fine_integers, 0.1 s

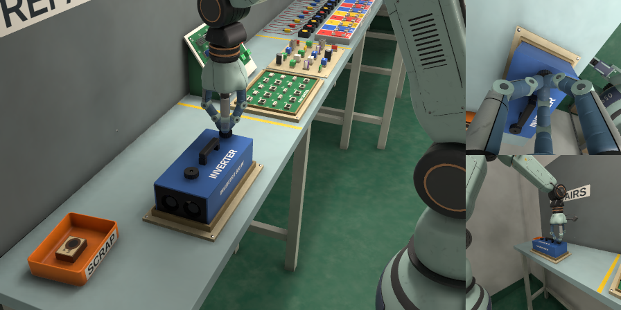R 408 -111 110, 0 0 -100, -100 9 0, 0, tips 0 -7 144, 7 3 144, -5 4 144. Base. Camera 48 700 613, 33 -77 -54, -92 -39 0
40779,-11137,10973,-21194,23150,18,0,0,-673,14431,660,327,14443,-527,367,14447,0,0,0

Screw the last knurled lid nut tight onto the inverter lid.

40625,-11280,10524,-21162,23287,108,0,0,67,14093,-292,-178,13896,434,-231,13861,1,6,1
